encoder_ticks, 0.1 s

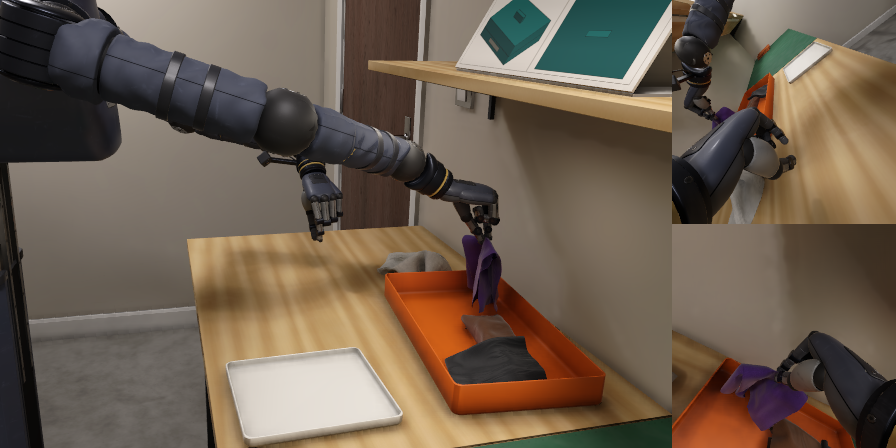R joints 73 10 -95 48 23 -42 79, 786 -76 153, 34 -2 -94, 94 -5 35, 0, tips 15 41 126, 16 54 126, 6 45 63, -10 43 56, -22 42 51. L joints 42 45 -59 86 104 -54 -68, 509 150 96, 3 -21 -98, -12 97 -21, 10, tips 15 -29 125, 15 -65 125, 7 -44 74, -10 -40 66, -21 -39 60. Torso joints 792. Base. Camera 265 -1173 520, 20 94 -28, 98 -20 2
2876,2157,966,2598,2304,1568,2947,0,15,41,126,16,54,126,6,45,63,-10,43,56,-22,42,51,2527,2566,1379,3025,3228,1430,1277,10,15,-29,125,15,-65,125,7,-44,74,-10,-40,66,-21,-39,60,792,0,0,2048

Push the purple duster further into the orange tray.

2877,2139,969,2556,2292,1591,2945,0,18,66,116,21,29,115,6,44,63,-10,44,56,-21,42,51,2527,2566,1379,3025,3228,1430,1276,10,15,-29,124,15,-65,125,6,-43,74,-10,-40,65,-22,-39,59,792,0,0,2048
